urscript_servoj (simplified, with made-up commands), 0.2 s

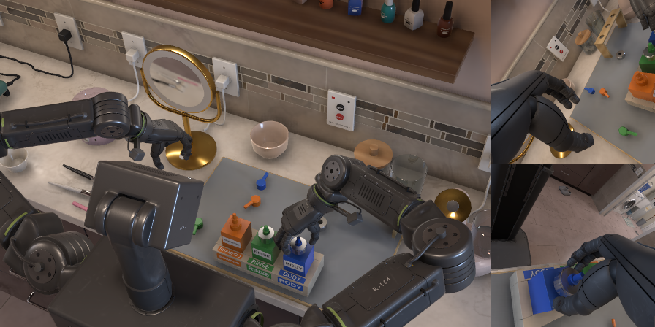R joints 96 35 -109 97 132 -67 -87, 424 -70 992, -1 0 -100, -70 72 1, 44, tips 13 11 105, 20 67 105, 5 68 105, -8 34 56, -18 33 50. L joints 134 75 -122 133 88 -58 30, 424 218 1130, 0 0 -100, -86 50 0, 44, tips 13 -11 105, 20 -67 106, 5 -67 105, -8 -34 56, -18 -33 49. Torso joints 773. Base. Camera -331 -415 2192, 57 34 -75, 46 -89 -6
right: servoj([1.6702, 0.6043, -1.9063, 1.6890, 2.3058, -1.1688, -1.5192])
right: rq_move(115)
right: set_thumb([0.013, 0.011, 0.105])
right: set_index([0.020, 0.067, 0.105])
right: set_middle([0.005, 0.068, 0.105])
right: set_ring([-0.008, 0.034, 0.056])
right: set_little([-0.018, 0.033, 0.050])
left: servoj([2.3448, 1.3112, -2.1265, 2.3260, 1.5310, -1.0127, 0.5226])
left: rq_move(116)
left: set_thumb([0.013, -0.011, 0.105])
left: set_index([0.020, -0.067, 0.106])
left: set_middle([0.005, -0.067, 0.105])
left: set_ring([-0.008, -0.034, 0.056])
left: set_little([-0.018, -0.033, 0.049])
set_torso([0.773])
set_base([0.000, 0.000, 0.0000])

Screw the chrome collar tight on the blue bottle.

right: servoj([1.6724, 0.6111, -1.9086, 1.7009, 2.2978, -1.1498, -1.5034])
right: rq_move(135)
right: set_thumb([0.013, 0.015, 0.105])
right: set_index([0.020, 0.063, 0.105])
right: set_middle([0.005, 0.064, 0.105])
right: set_ring([-0.008, 0.034, 0.055])
left: rq_move(115)
left: set_thumb([0.013, -0.010, 0.105])
set_base([0.000, 0.000, 0.0001])
